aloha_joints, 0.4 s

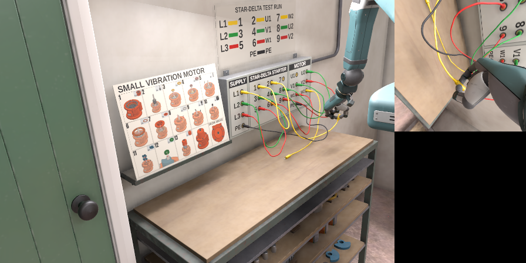R joints 37 48 122 -26 -57, 440 -312 1004, -14 -53 -84, 97 10 -22, 0, tips 18 36 106, 18 57 108, 7 45 62. Torso joints 870. Camera -183 1025 1472, 72 -61 -33, -66 -74 -9
[0.648, 0.834, 2.127, -0.455, -0.990, 0.00, 0.018, 0.036, 0.106, 0.018, 0.057, 0.108, 0.007, 0.045, 0.062, 0.870]

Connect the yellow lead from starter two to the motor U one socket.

[0.677, 0.807, 2.097, -0.266, -1.399, 0.00, 0.019, 0.042, 0.103, 0.020, 0.051, 0.104, 0.007, 0.045, 0.062, 0.870]
